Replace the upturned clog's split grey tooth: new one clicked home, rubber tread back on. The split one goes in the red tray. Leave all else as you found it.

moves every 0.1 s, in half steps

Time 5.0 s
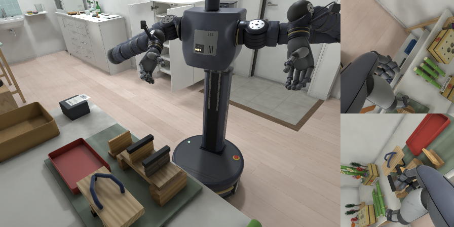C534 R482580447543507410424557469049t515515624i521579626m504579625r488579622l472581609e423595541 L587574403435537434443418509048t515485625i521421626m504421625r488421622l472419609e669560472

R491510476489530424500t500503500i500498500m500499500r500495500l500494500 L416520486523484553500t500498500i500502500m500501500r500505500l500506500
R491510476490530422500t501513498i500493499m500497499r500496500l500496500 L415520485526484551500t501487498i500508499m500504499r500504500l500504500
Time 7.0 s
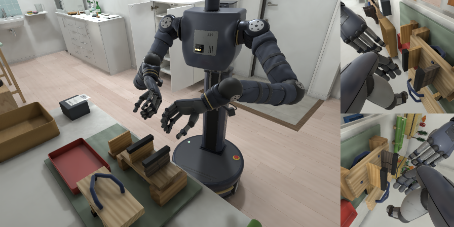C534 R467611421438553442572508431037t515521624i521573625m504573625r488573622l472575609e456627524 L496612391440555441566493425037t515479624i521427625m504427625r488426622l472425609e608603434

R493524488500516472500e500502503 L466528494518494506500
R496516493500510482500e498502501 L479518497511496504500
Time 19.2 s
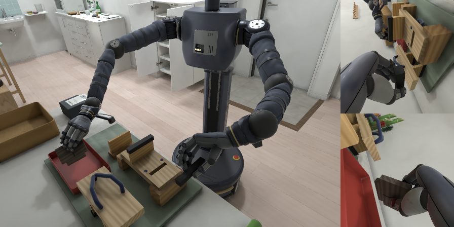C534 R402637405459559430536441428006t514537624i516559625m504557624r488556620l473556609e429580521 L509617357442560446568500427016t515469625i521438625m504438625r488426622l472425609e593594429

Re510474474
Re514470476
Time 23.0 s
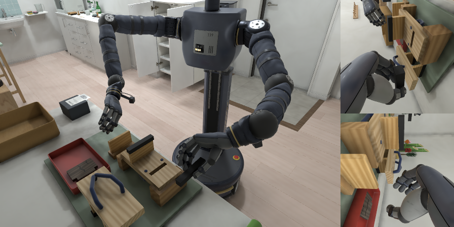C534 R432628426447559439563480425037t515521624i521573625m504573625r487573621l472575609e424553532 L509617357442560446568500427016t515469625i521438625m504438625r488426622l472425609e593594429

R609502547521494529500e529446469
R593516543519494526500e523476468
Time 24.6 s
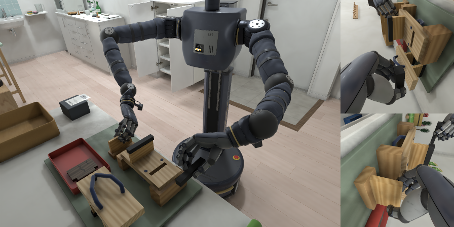C534 R442643427445557438573496432037t515521624i521573625m504573625r487574621l472575609e422568532 L509617357442560446568500427016t515469625i521438625m504438625r488426622l472425609e593594429

hold
Rt501506500i500493500m500492500r500493500
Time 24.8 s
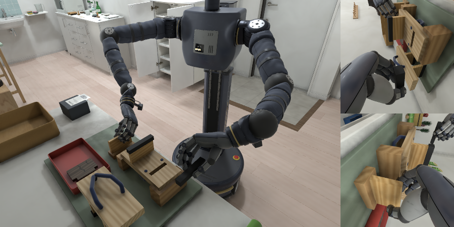C534 R442643428445557438573496432036t515521624i521573625m504572625r487573621l472575609e422568532 L509617357442560446568500427016t515469625i521438625m504438625r488426622l472425609e593594429

Rt501514501i501494501m499493502r499490499
Rt501513500i501494500m499493501r500488497
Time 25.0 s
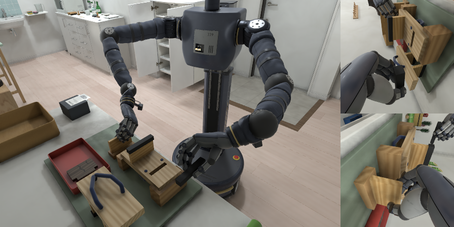C534 R442643427445557438573496432022t516530625i522567626m504566626r487566621l472575609e422568532 L509617357442560446568500427016t515469625i521438625m504438625r488426622l472425609e593594429

Ri500494500m500492500r501488497
Ri499493500m500493499r501490497
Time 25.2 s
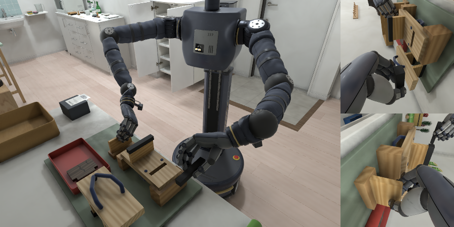C534 R442643428445557438573496432013t516535624i522564626m504562626r487558619l472575609e422568532 L509617357442560446568500427016t515469625i521438625m504438625r488426622l472425609e593594429

Rt500501500i499493500r501490497
Rm500497499r501491497
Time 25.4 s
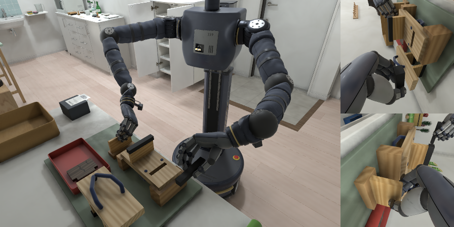C534 R442643428445557438573496432010t516534625i521560626m504560626r488552617l472575609e422568532 L509617357442560446568500427016t515469625i521438625m504438625r488426622l472425609e593594429

Rt499501500m501496499r501492497
Rt499502500i500498499m501496499
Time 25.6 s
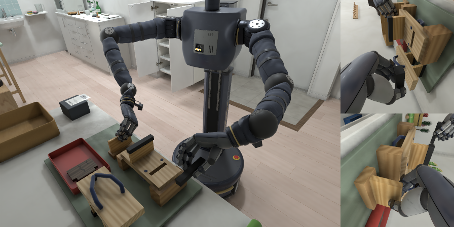C534 R442643428445557438573496432010t516534625i521559626m504558625r489547615l472575609e422568532 L509617357442560446568500427016t515469625i521438625m504438625r488426622l472425609e593594429

Rt499504499i500497498m501496498
Rt499505498
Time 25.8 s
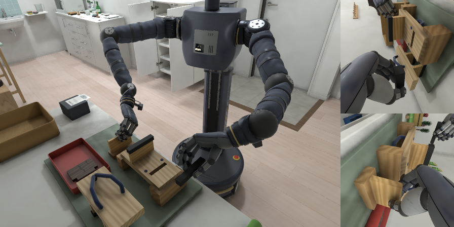C534 R442643428445557438573496432009t516534625i521558625m505557625r489546614l472575609e422568532 L509617357442560446568500427016t515469625i521438625m504438625r488426622l472425609e593594429

Rt499507498
R500498500t499508497m499499499
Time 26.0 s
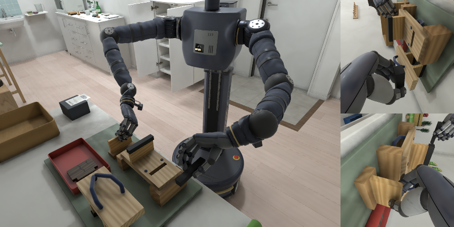C534 R441643427445557438573496432009t516534625i521558625m505557625r489546614l472575609e422568532 L509617357442560446568500427016t515469625i521438625m504438625r488426622l472425609e593594429

R501482502t499509497i501498500m499500500
R500462500
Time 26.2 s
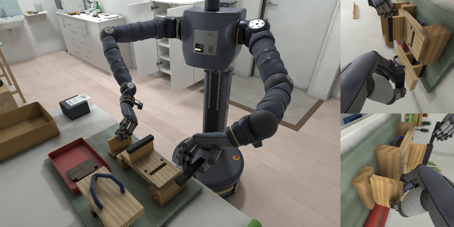C534 R442641428446557438573496432009t515536624i522559625m504559625r489546614l472575609e422567532 L509617357442560446568500427016t515469625i521438625m504438625r488426622l472425609e593594429

R503438495500500497500
R510420490502500496500
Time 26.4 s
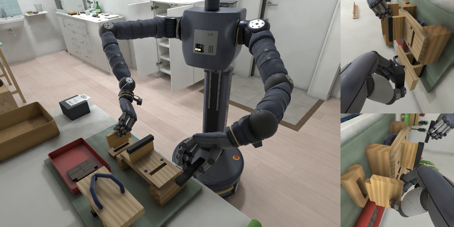C534 R442634427446558438573495432009t515536624i522559626m504560626r489546614l472575609e422563533 L509617357442560446568500427016t515469625i521438625m504438625r488426622l472425609e593594429

R517398483505500496500
R521386478506502495500
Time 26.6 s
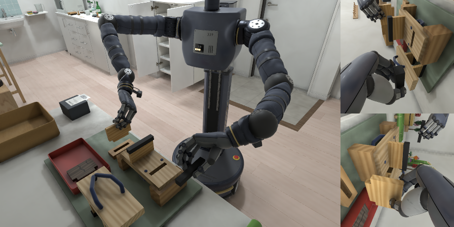C534 R444622425447559439573495432008t515536624i522559626m504560626r489546614l472575609e424553532 L509617357442560446568500427016t515469625i521438625m504438625r488426622l472425609e593594429

R532396466505502496500
R543416452503502497500
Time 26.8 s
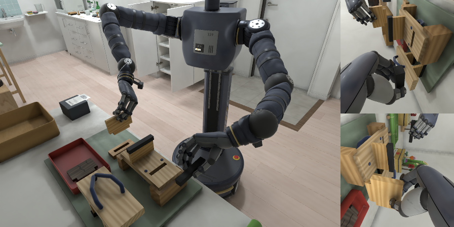C534 R448612421448561441572495431008t515536624i522559626m504560626r489546614l472575609e428542529 L509617357442560446568500427016t515469625i521438625m504438625r488426622l472425609e593594429

R559444433
R572468420502500499500
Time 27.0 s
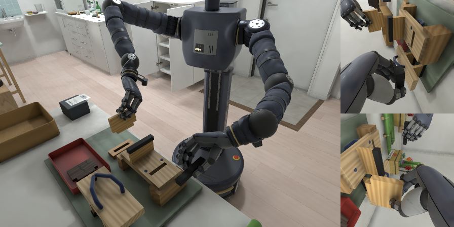C534 R454607413448562441572495431008t515536624i522559626m504560626r489546614l472575609e435535523 L509617357442560446568500427016t515469625i521438625m504438625r488426622l472425609e593594429

R583486408
R586492403500500500500e585504409
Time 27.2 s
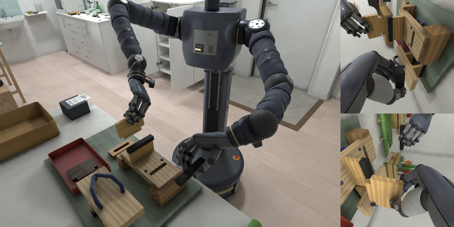C534 R463606403448562442572495431008t515536624i522559626m504560626r489546614l472575609e443533513 L509617357442560446568500427016t515469625i521438625m504438625r488426622l472425609e593594429

R589496403e580526415
R586498406e573542424
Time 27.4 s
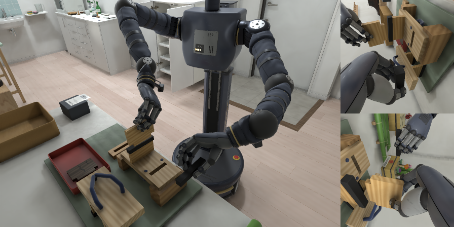C534 R473605393448562442572496431008t515536624i522559626m504560626r489546614l472575609e453535504 L509617357442560446568500427016t515469625i521438625m504438625r488426622l472425609e593594429

R573514419e559556436
R554534440e539570450
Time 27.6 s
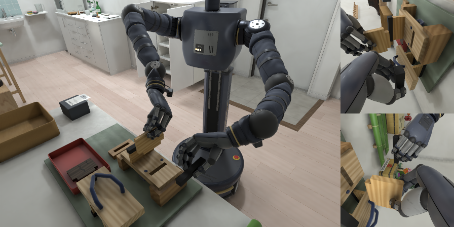C534 R481607384448562442572496431008t515536624i522559626m504560626r489546614l472575609e460540497 L510617357442560446568500427016t515469625i521438625m504438625r488426622l472425609e593594429

R529558469e506584469
R507572489e479596487
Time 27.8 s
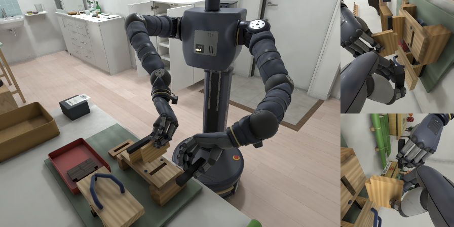C534 R483614382448562442572496431008t515536624i522559626m504560626r489546614l472575609e462548493 L510617357442560446568500427016t515469625i521438625m504438625r488426622l472425609e593594429

R494568499e473588496
R494552502e484560500
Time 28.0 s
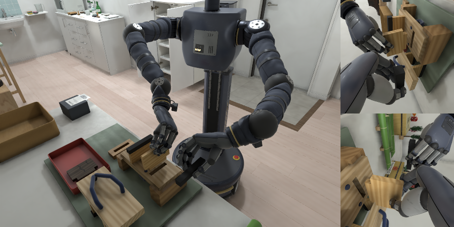C534 R483621382448562442572495431008t515536624i522559626m504560626r489546614l472575609e459558492 L509617357442560446568500427016t515469625i521438625m504438625r488426622l472425609e593594429

R498526501e493534498
Re496512501
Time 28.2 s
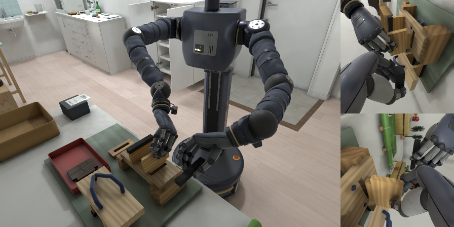C534 R483623382448562442572495431008t515536624i522559626m504560626r489546614l472575609e458562492 L509617357442560446568500427016t515469625i521438625m504438625r488426622l472425609e593594429

R501500502
hold
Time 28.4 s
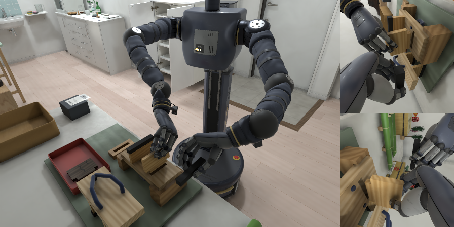C534 R483623382448562442572495431008t515536624i522559626m504560626r489546614l472575609e458562492 L509617357442560446568500427016t515469625i521438625m504438625r488426622l472425609e593594429

hold
R500502503497494497500
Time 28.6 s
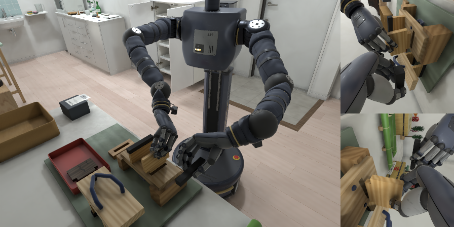C534 R483623382448562441572495431008t515536624i522559626m504560626r489546614l472575609e458562492 L509617357442560446568500427016t515469625i521438625m504438625r488426622l472425609e593594429

R499506506493488495500
R498508504495490497500
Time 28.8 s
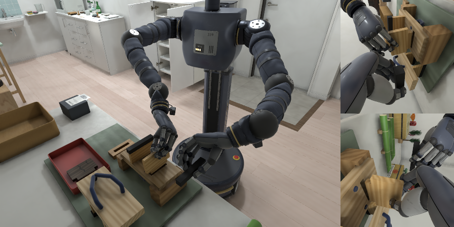C534 R483624382452562437575492435008t515536624i522559626m504560626r489546614l472575609e456564494 L509617357442560446568500427016t515469625i521438625m504438625r488426622l472425609e593594429

R497508500
R499508498
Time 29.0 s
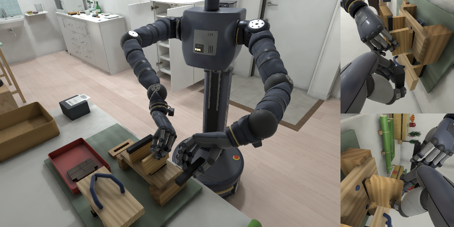C534 R482625382453561437576492435008t515536624i522559626m504560626r489546614l472575609e455566494 L509617357442560446568500427016t515469625i521438625m504438625r488426622l472425609e593594429

R502508499497500503500
R503508503495500507500
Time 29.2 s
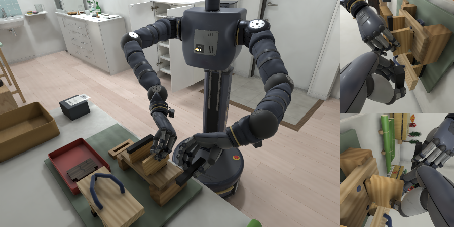C534 R483626382452560436576492436009t515536624i522559626m504560626r489546614l472575609e455567494 L510617357442560446568500427016t515469625i521438625m504438625r488426622l472425609e593594429

R506510508492500509500
hold
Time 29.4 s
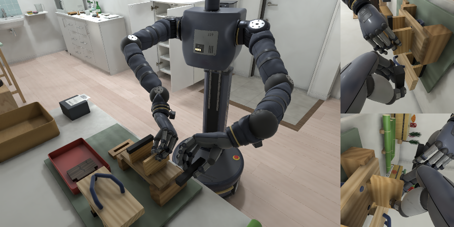C534 R483627383450557434576492436009t515536624i522559626m504560626r489546614l472575609e454570495 L509617357442560446568500427016t515469625i521438625m504438625r488426622l472425609e593594429

R503502503
R500498500498500501500
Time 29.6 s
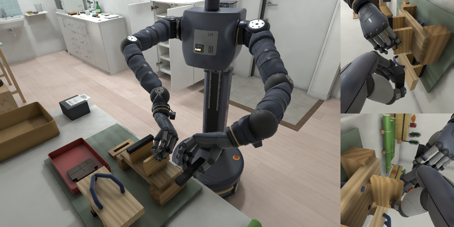C534 R483627383450556434576492436009t515536624i522559626m504560626r489546614l472575609e454571495 L509617357442560446568500427016t515469625i521438625m504438625r488426622l472425609e593594429

hold
hold
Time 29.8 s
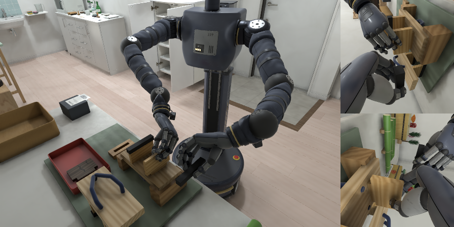C534 R483627383450556434576492436009t515536624i522559626m504560626r489546614l472575609e454571495 L509617357442560446568500427016t515469625i521438625m504438625r488426622l472425609e593594429

R500508500
R500516500
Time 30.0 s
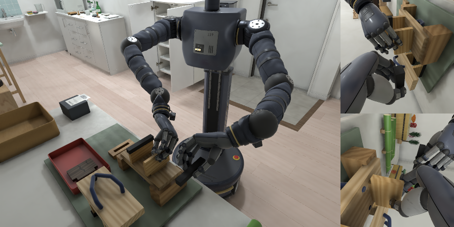C534 R483628382450556434576492436008t515536624i522559626m504560626r489546614l472575609e454572495 L509617357442560446568500427016t515469625i521438625m504438625r488426622l472425609e593594429

R501518502
R501518502
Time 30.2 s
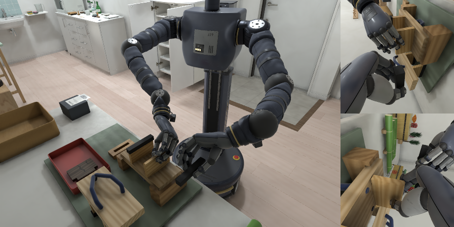C534 R483630382450556434576492436008t514536624i522560626m504560626r489546614l472575609e454574495 L509617357442560446568500427016t515469625i521438625m504438625r488426622l472425609e593594429

R498520501
R500522500499500498500
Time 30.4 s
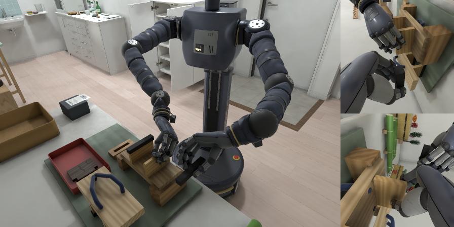C534 R483631382450555433576492436008t513537623i522560626m504560626r489546614l472575609e454575495 L509617357442560446568500427016t515469625i521438625m504438625r488426622l472425609e593594429

R500520500t501499501i498498499
R500520500t501498502i497497499m501496499r500500501
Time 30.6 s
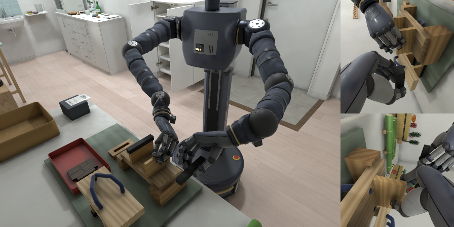C534 R483631383450554433576491436010t513535624i521559625m504560626r489545613l472575609e454577495 L510617357442560445568500427016t515469625i521438625m504438625r488426622l472425609e593594429

Rt502498502i497495499m501495499r500500502
Ri498495499m501494498
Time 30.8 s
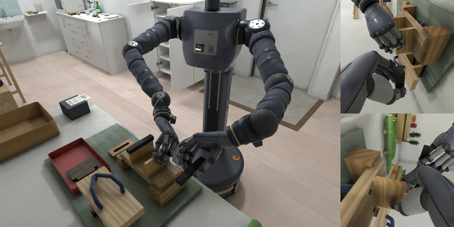C534 R484631382450554433576491436010t514533626i519558625m504558626r489544613l472575609e454577495 L510617357442560445568500427016t515469625i521438625m504438625r488426622l472425609e593594429

R498516501t502502499i500495499r501502503
R497504503t502505498i502496499r501505504
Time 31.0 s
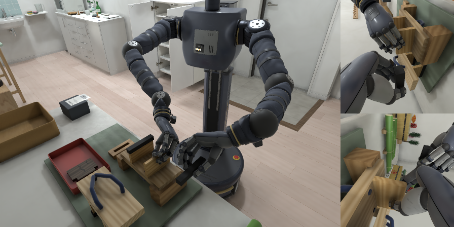C534 R484631382450554433576491436010t515533625i519557625m505558626r489544614l472575609e454577495 L510617357442560446568500427016t515469625i521438625m504438625r488426622l472425609e593594429

R497492503
R498488501
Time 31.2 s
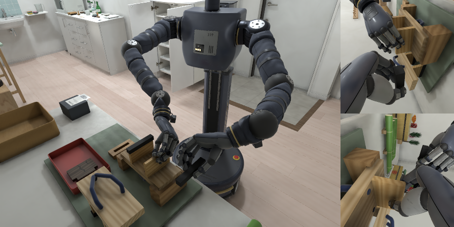C534 R483630382450555433576492436009t516534625i521557626m505558625r490546616l472575609e454575495 L509617357442560446568500427016t515469625i521438625m504438625r488426622l472425609e593594429

R498486501500500500500t500503499i501501499m499501499r499503500
Rt499505498m498502499
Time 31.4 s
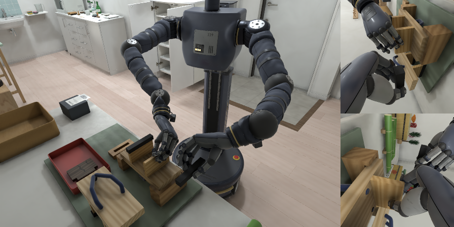C534 R483629382450555433576492436010t516534625i521558625m504558625r489547616l472575609e453574495 L509617357442560446568500427016t515469625i521438625m504438625r488426622l472425609e593594429

Rt498507498i500503500m497503500r499498498
Rt499507498
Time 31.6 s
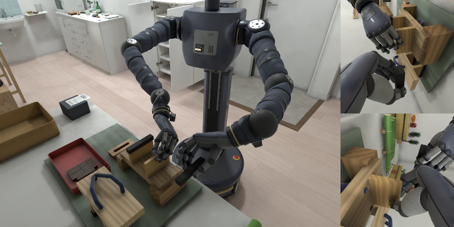C534 R483629383450555433576492436010t516535624i522560625m502560625r489547615l472575609e453574495 L509617357442560446568500427016t515469625i521438625m504438625r488426622l472425609e593594429

Rt499507498i499499500m500499500
Rt499506499i499496500m502497500
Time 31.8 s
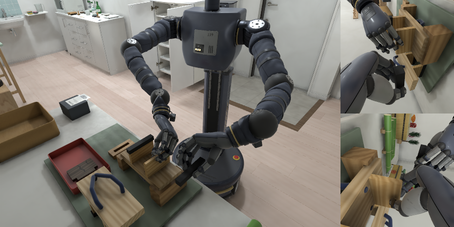C534 R483629383450555433576492436009t515536624i521561626m502561625r489546614l472575609e453574495 L509617357442560446568500427016t515469625i521438625m504438625r488426622l472425609e593594429

hold
hold
hold
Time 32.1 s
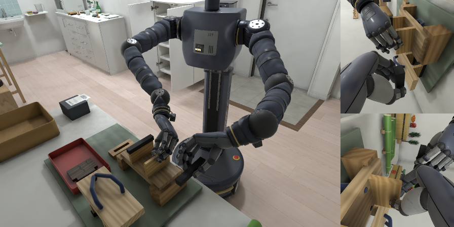C534 R483629383450555433576492436009t515536625i521560626m504560626r489546614l472575609e453574495 L509617357442560446568500427016t515469625i521438625m504438625r488426622l472425609e593594429

hold
R500502500t499500500i500499500m500499500
R500506500t500501500i500501500m500501500
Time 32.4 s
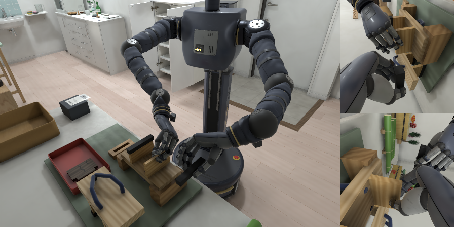C534 R483629383450555433576492436010t515535625i521560626m504560626r489546614l472575609e453574495 L509617357442560446568500427016t515469625i521438625m504438625r488426622l472425609e593594429

Rt500499500i500502500m500502500r500502500l500502500
Rt501498500i500503500m500503500r500503500l500503500
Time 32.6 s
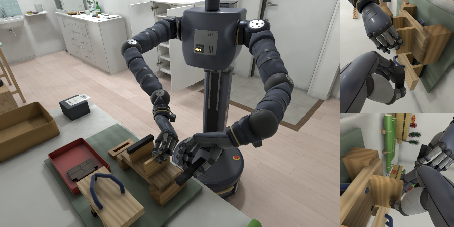C534 R483629383450555433576492436012t515535625i521561626m504562626r489547614l472576609e453575495 L509617357442560446568500427016t515469625i521438625m504438625r488426622l472425609e593594429

Rt501496500i500504500m500504500r500504501l500505500
R504498502t500492500i500507500m500507500r499510503l500508500
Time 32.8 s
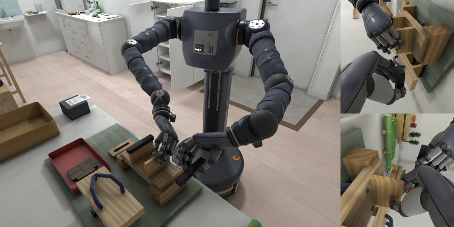C534 R483629382450555433576492436017t515532625i521564626m504564626r489550615l472580609e453575495 L509617357442560446568500427016t515469625i521438625m504438625r488426622l472425609e593594429

R510482510t500487499i500511499m500510499r499519505l500511500
R517464517501502502500i500508499r499517505l500507500
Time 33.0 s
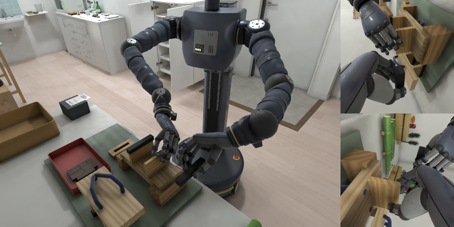C534 R485627384450555433576492436031t515525624i521571626m504571626r488562619l472588609e453574496 L509617357442560446568500427016t515469625i521438625m504438625r488426622l472425609e593594429

R520450527505508503500t500494500r500514504l500500499e497442500 Le499500498
R520446540508514504500t500498500l500498500e502432499 L498498504
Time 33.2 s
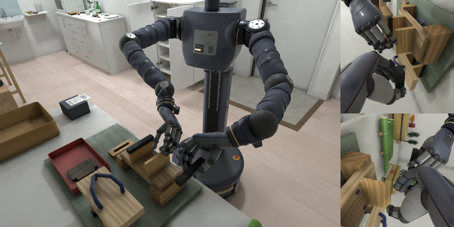C534 R487621387447556436574494433037t515521624i521573625m504573625r488570621l473586610e453568496 L509617357442560446568500427016t515469625i521438625m504438625r488426622l472425609e593594429

R509448558509516505500r500504501l500494500e490430510 L484500518
R487456573509516505500r500502500l500495499 L465502536500502503500
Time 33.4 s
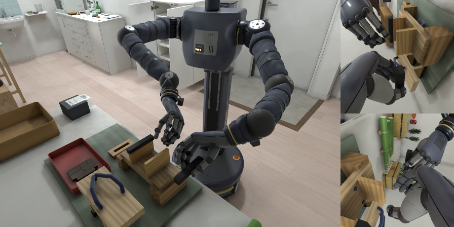C534 R487616394442557441570498429037t515521624i521573625m503573625r488572622l473582611e452561497 L507617359441560446568500427016t515469625i521438625m504438625r488426622l472425609e594595429

R458470584507510502500l500494499 L441502557499504506500
R434484593506504498500r500501500l499498499 L426500571499504506500
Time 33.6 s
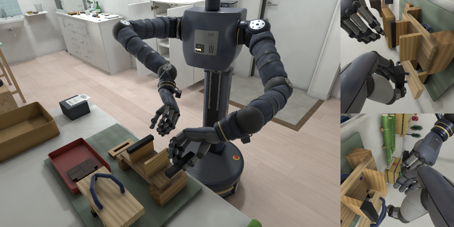C534 R482614403440558444568500427037t515521624i521573625m503573625r488573621l473579610e446556501 L500617366439559447567501426016t515469625i521438625m504438625r488426622l472425609e594598430

R423490595l500496499e423476582 L426504574498504504500
R426492590503500497500e431478586 L434506568498504504500
